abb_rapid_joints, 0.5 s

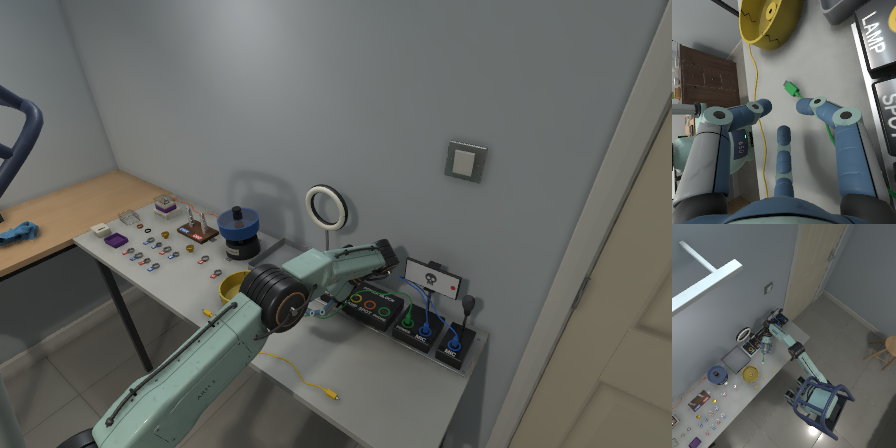R joints 8 54 47 38 106 44, 531 66 74, -45 64 -62, 36 -50 -79, 34, tips 0 -24 146, 22 12 146, -22 12 147. Torso joints 177. Base. Camera -34 -437 818, 68 49 -54, 58 -82 -1
MoveAbsJ [8.2,54.2,47.4,37.9,105.5,43.6], vmax, fine, tool0;
g_MoveTo 33.5;
Set_thumb [0.0,-24.5,146.3];
Set_index [21.6,12.3,146.3];
Set_middle [-21.6,12.4,146.8];
Set_torso [176.8];
Set_base [0.0,0.0,0.0];

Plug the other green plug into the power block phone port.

MoveAbsJ [5.3,51.8,54.8,37.5,100.8,41.5], vmax, fine, tool0;
Set_index [22.1,12.6,146.3];
Set_middle [-21.7,12.4,146.7];
Set_base [0.0,0.1,0.0];
